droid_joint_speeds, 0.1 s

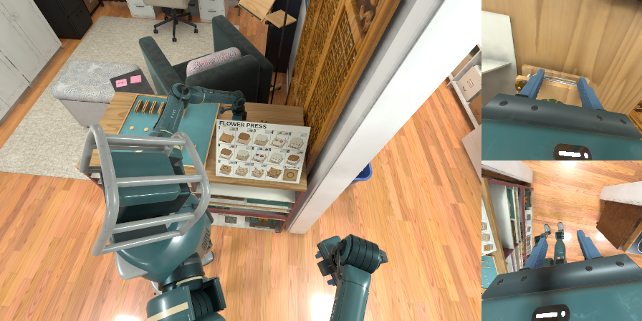R joints 133 51 -112 103 -62 96 49, 421 -245 1243, 0 0 -100, -1 -100 0, 58. L joints 84 70 -113 66 101 -63 -34, 440 557 910, 0 -1 -100, 48 88 -1, 65. Torso joints 497. Base. Camera 163 -253 1952, 18 49 -85, 95 -33 1

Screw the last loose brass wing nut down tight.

[-0.01, 0.01, -0.01, -0.01, -0.01, 0.00, -0.02, 0.47, 0.01, -0.01, 0.00, 0.00, -0.01, -0.01, 0.02, 0.41, 0.000, 0.018, -0.009, 0.01]
